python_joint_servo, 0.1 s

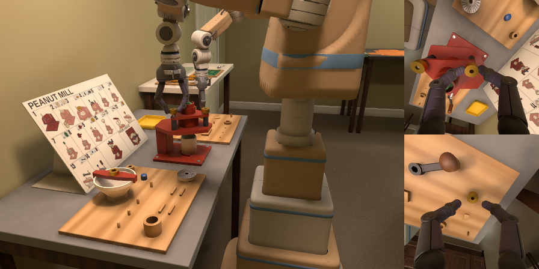R joints 95 40 -131 86 -51 5 -154, 407 -369 65, 1 0 -100, 35 -94 0, 39, tips 0 -28 146, 0 28 147. L joints 103 -1 -109 83 -72 14 27, 393 66 189, 0 0 -100, 84 54 0, 22, tips 0 20 146, 0 -19 146. Torso joints 521. Base. Camera 65 969 478, 23 -90 -37, -97 -24 -2
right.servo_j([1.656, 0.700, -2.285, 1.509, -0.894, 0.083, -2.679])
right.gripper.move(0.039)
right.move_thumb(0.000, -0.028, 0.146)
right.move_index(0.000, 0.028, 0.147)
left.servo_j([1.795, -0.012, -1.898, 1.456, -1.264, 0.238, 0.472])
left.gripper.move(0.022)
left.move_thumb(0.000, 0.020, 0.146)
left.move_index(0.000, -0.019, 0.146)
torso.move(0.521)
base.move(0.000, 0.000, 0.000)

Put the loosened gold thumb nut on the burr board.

right.servo_j([1.653, 0.699, -2.285, 1.506, -0.892, 0.083, -2.680])
right.gripper.move(0.040)
right.move_index(0.000, 0.029, 0.147)
left.servo_j([1.838, -0.017, -1.932, 1.474, -1.227, 0.278, 0.494])
left.gripper.move(0.007)
left.move_thumb(0.000, 0.005, 0.141)
left.move_index(0.000, 0.001, 0.138)
torso.move(0.522)
